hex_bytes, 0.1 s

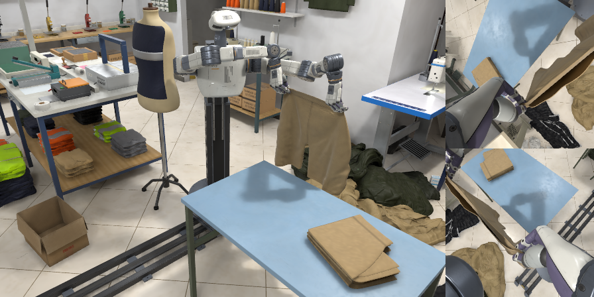R 344 597 1820, 62 73 28, -35 58 -74, 0, tips 16 41 126, 23 54 127, 4 49 125, -13 47 122, -28 49 110. L 550 597 1558, 68 71 18, 57 -67 48, 0, tips 16 -42 124, 22 -53 126, 6 -51 128, -13 -47 122, -28 -49 109. Base. Camera 1725, 0 46 89, 100 0 0

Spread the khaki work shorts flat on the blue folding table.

7D783784C800800800FFF80080080080080080080080080080080080080080080081A7B9844800800800FFF800800800800800800800800800800800800800800800800800800
